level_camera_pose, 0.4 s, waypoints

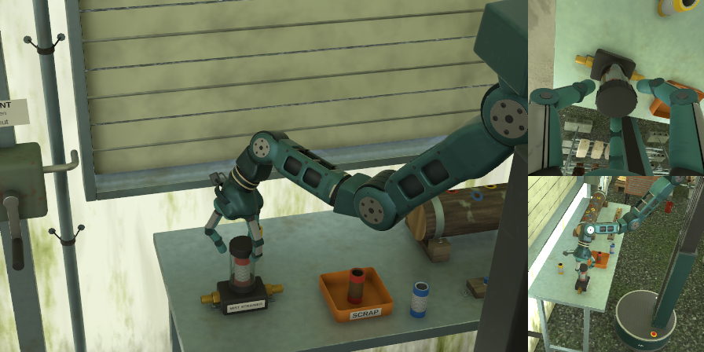R -18 1098 1472, 8 100 1, 99 -8 6, 65, tips 0 -41 152, 36 21 152, -36 21 152. Base. Camera 1254, 1 53 85, 100 -2 0
R496775618508600501599492506065t500500500i500500500m500500500 B500500500

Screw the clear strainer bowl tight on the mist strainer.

R495775618510598518552480583066i499500500m499500500
